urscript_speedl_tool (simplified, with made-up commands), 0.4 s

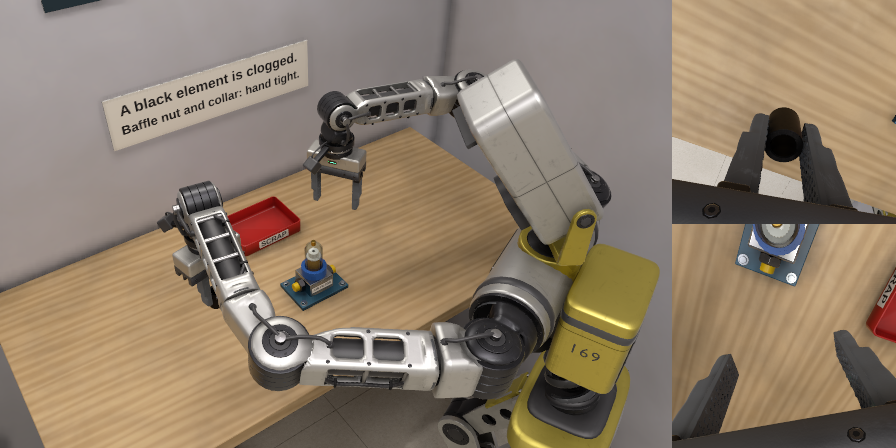R 5 861 1099, 0 100 0, -93 0 36, 75. L -214 874 835, 0 100 0, 69 0 73, 25. Base. Camera 1047, 0 65 76, 100 -1 0

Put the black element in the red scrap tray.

right: speedl(in_tool([-0.221, -0.036, -0.024, -0.01, 0.00, 0.23]), a=5)
right: rq_move(82)
left: speedl(in_tool([0.000, 0.000, -0.030, 0.00, 0.00, 0.00]), a=5)
left: rq_move(211)
set_base([0.000, 0.000, 0.000])
